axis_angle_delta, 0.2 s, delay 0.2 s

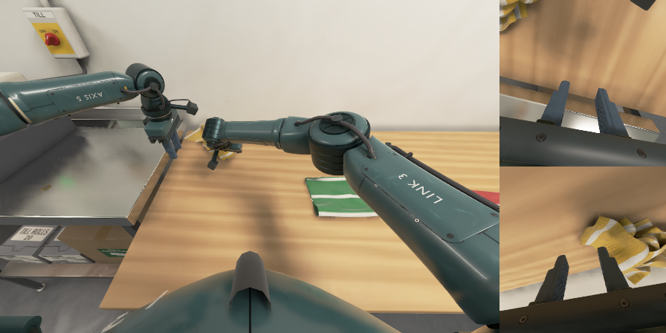R 646 72 872, 63 -10 -77, 17 99 1, 40. L 543 234 949, 9 0 -100, -100 1 -9, 35. Base. Head 0 43. Camera 112 0 1282, 73 0 -68, 0 -100 0

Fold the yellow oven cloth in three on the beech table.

right position: 0.8 -0.3 -0.4; rotation: 0.94 -0.15 0.30 3.5; gripper: 3.7
left position: 0.0 0.0 0.0
base: 0.0 0.0 0.0
